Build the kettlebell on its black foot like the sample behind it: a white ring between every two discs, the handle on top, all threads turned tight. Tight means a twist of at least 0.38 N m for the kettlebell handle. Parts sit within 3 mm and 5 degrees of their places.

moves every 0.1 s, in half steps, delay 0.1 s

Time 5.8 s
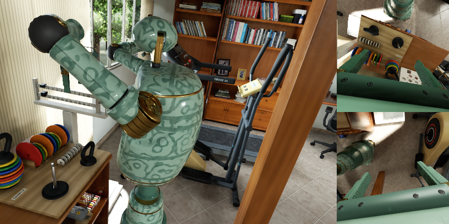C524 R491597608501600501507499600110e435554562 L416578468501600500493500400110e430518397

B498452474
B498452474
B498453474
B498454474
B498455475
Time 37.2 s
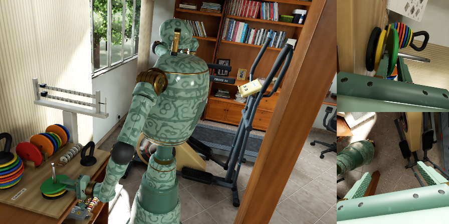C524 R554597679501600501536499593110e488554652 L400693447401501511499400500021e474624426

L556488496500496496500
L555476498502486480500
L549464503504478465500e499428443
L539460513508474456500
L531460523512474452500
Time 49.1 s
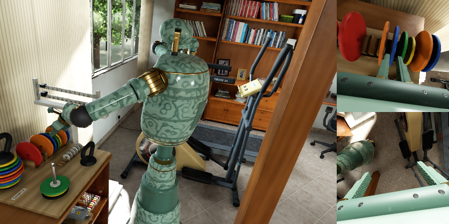C524 R554597679501600501536499593110e488554652 L359670514442581513521500598017e427602448

L494514503500498500500
L489520503
L482526503
L475534504
L471540506
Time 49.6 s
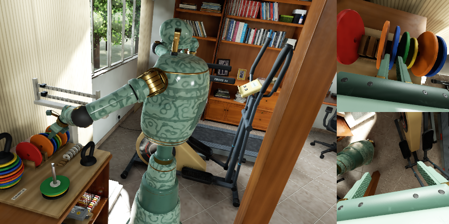C524 R554597680501600501536499593110e488554652 L356675515442581512520499598017e426604452

L475536504
L482526503
L490514501
L497506501
hold
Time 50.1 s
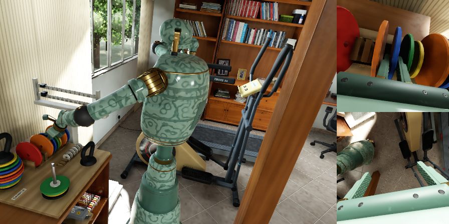C524 R554597680501600501536499593110e488554652 L350683516442581512520499598017e426608460

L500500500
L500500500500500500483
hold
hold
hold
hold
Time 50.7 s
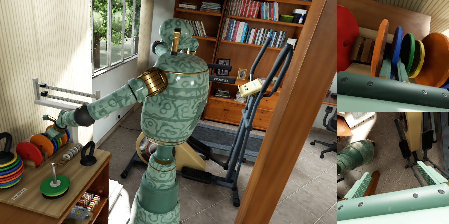C524 R554597680501600501536499593110e488554652 L350683516443581512520499598010e426608460

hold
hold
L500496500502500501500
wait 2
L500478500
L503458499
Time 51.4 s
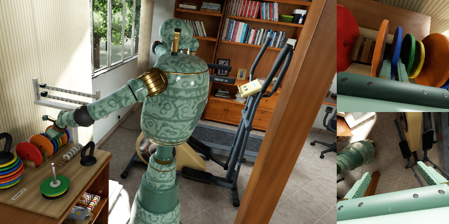C524 R554597679501600501536499593110e488554652 L350683516443581513520499598010e426608460

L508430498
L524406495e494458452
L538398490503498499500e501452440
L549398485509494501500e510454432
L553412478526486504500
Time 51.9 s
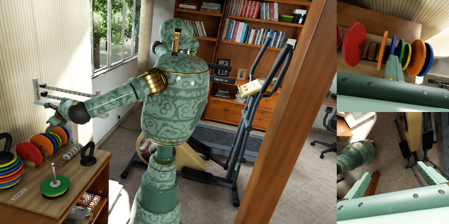C524 R554597680501600500536499593110e488554652 L356661515442580514519497598000e425599449

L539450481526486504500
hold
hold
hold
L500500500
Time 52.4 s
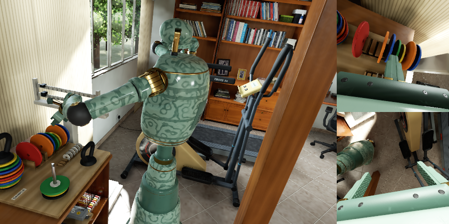C524 R554597680501600500536499593110e488554652 L363652512439577519512485598000e429595438

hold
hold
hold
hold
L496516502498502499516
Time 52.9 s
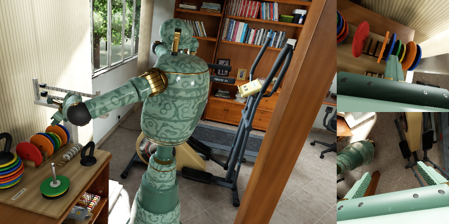C524 R554597680501600501536499593110e488554652 L363652512439577519512485598000e429595438

L491536507494504499500
L482560510485508498500
L477578512477514496500
L479566508480512498500
L485542505489506498500
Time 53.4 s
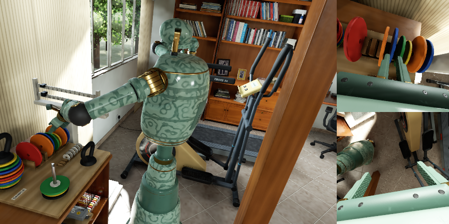C524 R554597680501600501536499593110e488554652 L358666514442580514520497598016e426599446

L495520501
hold
L501500498
hold
hold
hold
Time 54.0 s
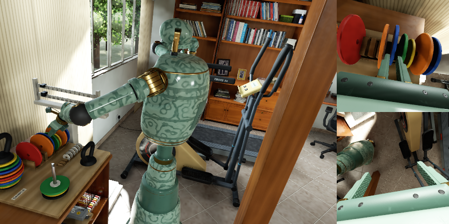C524 R554597680501600501536499593110e488554652 L357670515443581513521500598016e426601450

L495502501
L489508503502498501500
L486518504
L482526503
L476534505
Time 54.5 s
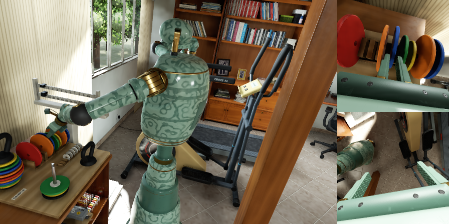C524 R554597680501600501536499593110e488554652 L354673515442581513520499598016e425603452

L472538504
L475534506
L482526503
L490516501
L497506501
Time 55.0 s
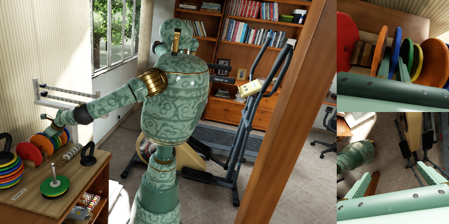C524 R554597680501600500536499593110e488554652 L348682517442581513520499598016e424606461

L500502500
L500500500
hold
L500498500500500500484
hold
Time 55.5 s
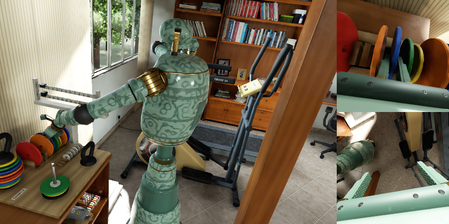C524 R554597680501600500536499593110e488554652 L347683517442581513520499598011e424607463

hold
hold
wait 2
L501482498
L504462498
L508430498
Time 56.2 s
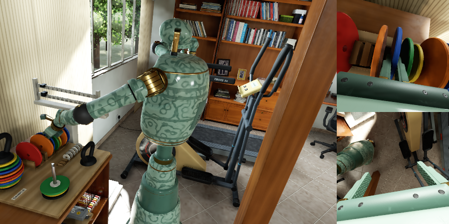C524 R554597680501600500536499593110e488554652 L348680517444582513520499598010e424606461

L519400495
L531380491507496504500
L540376484513492505500
L547390479527486509500
L549408473544478512500
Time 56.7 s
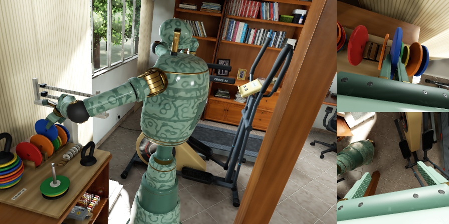C524 R554597680501600500536499593110e488554652 L356655514442580515516493598010e425597447

L548434466551472512500
L546452462551472512500
L545468459552472510500
L546480453554472511500
L549494445554474511500
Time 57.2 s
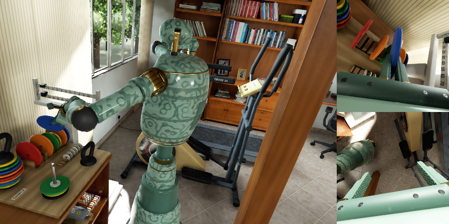C524 R554597679501600500536499593110e488554652 L368643503429562533494448585010e439592425

L551502437551474512500
L551510430548474512500
L549516425550474513500
L551522418551472516500
L550526411546470520500
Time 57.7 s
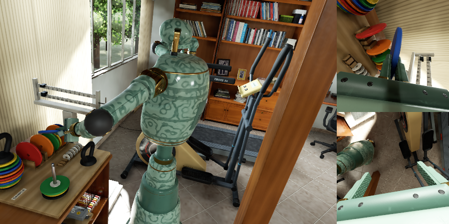C524 R554597679501600501536499593110e488554652 L383648481413533536484411542010e457586410

L548530403544468524500
L547534397543466525500
L545536396537464524500
L541536403529466522500e527554509
L530528425518478517500
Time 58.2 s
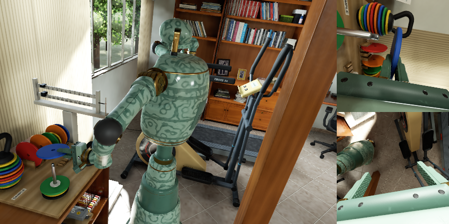C524 R554597679501600501536499593110e488554652 L395658456401507515494400506010e464593409

L519518453507490511500
L508504479
L501494494
hold
hold
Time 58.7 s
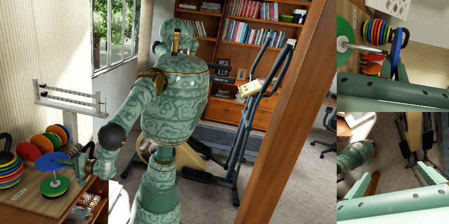C524 R554597679501600501536499593110e488554652 L398662447400502508498400500010e467598410

hold
hold
L500502500
L500510500
L502518501
L502526501
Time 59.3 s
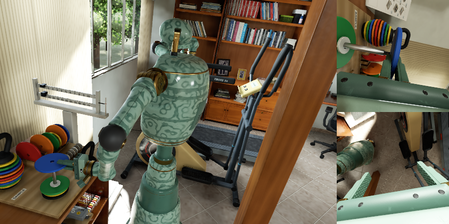C524 R554597679501600501536499593110e488554652 L398664447400501508499400500010e467599410

L502536501
L502546501
L502564501
L502574501
L503564499
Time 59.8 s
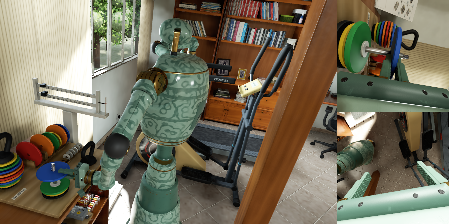C524 R554597679501600501536499593110e488554652 L398679447400501508499400500010e470611416

L502546501
L503524502
L502510501501500503510
hold
L503498499
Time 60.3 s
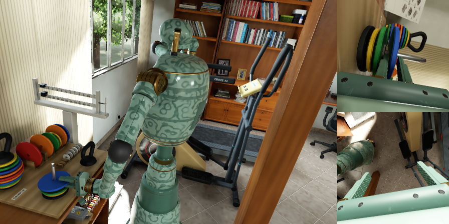C524 R554597679501600501536499593110e488554652 L398689447400501508499400500021e472621423

hold
hold
hold
L519496500
L536496498
L551496496e515494490
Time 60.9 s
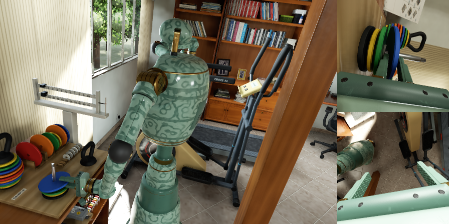C524 R554597679501600501536499593110e488554652 L400689447400500508500400500021e474621423

L560494496501498498500
L563476500501496487500
L557458506502492473500
L541454517506488459500
L520456528507488449500
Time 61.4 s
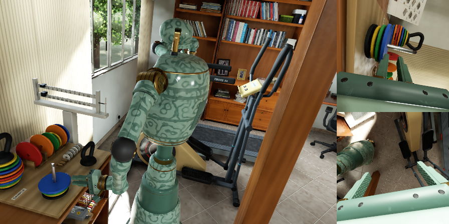C524 R554597679501600501536499593110e488554652 L414684447401511504489401499020e476612415

L499460541510492443500
L482466554513496443500
L464474569516500442500
L447482578516506442500
L436494581515512446500
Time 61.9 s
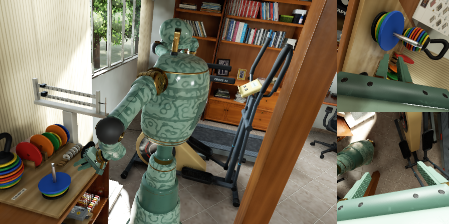C524 R554597679501600501536499593110e488554652 L412674460420559502441420487020e464590408

L431504582515516451536
L426514582514520453500
L424522581514524453500
L427532580512528452500
L433544579511532451500
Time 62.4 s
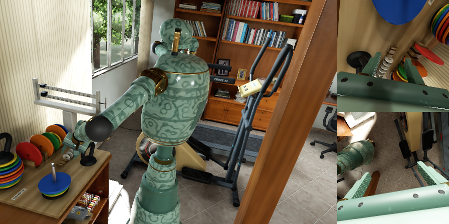C524 R554597679501600501536499593110e488554652 L391677485462589525408462494056e449599420

L446552572509534454500
L461558565507532457500
L478556550503524467500
L492546533502514480500
L501534514
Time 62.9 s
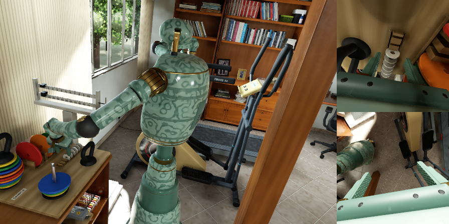C524 R554597680501600500536499593110e488554652 L379691502503594535402497519056e434611446

L502518504
hold
L499500497500500500500
hold
hold
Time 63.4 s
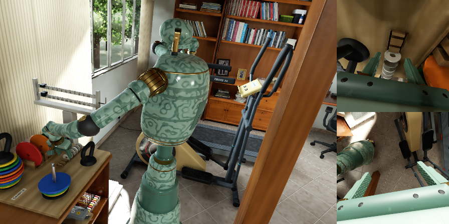C524 R554597679501600501536499593110e488554652 L379695504507593535402500521056e433614452

L501510503
L503520506
L504526509
L503528511
L502522508
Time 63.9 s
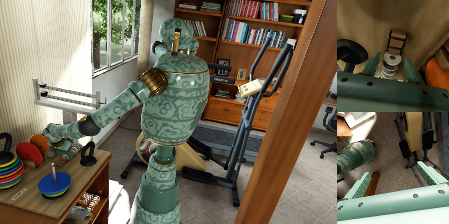C524 R554597679501600501536499593110e488554652 L380699505507593536402500521056e433616455

L501510503
hold
hold
L500500500500500500460
L500500500500500500460
